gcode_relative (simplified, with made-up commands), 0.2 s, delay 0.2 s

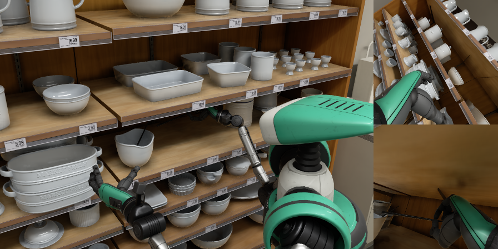R 478 -508 155, 91 9 -41, 41 -37 83, 0, tips 18 36 107, 19 51 108, 6 44 67, -10 41 60, -22 41 54. L 542 97 212, 25 -95 17, -97 -25 2, 96, tips 15 12 123, 21 -106 124, 4 -106 125, -13 -107 122, -28 -104 102. Camera 146 952 760, 20 -89 -40, -97 -22 1

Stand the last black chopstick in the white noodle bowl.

T1 G91 G1 X19.8 Y31.0 Z1.4 A-5.1 B0.9 C-0.7 S0.0
